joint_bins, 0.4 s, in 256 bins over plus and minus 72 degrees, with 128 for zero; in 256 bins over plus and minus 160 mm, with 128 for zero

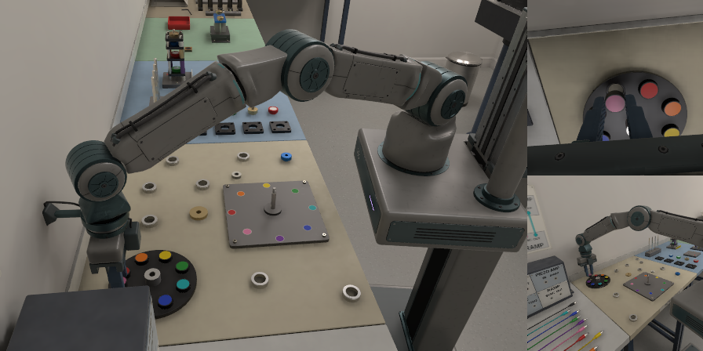R joints -32 66 2 47 -2 67 23, 648 380 900, 0 1 -100, 17 -98 -1, 23. Torso joints 555. Base. Camera 415 880 1490, 0 -81 -58, -100 -3 5

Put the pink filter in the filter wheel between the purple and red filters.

128 132 128 128 128 125 128 0 128 128 128 128
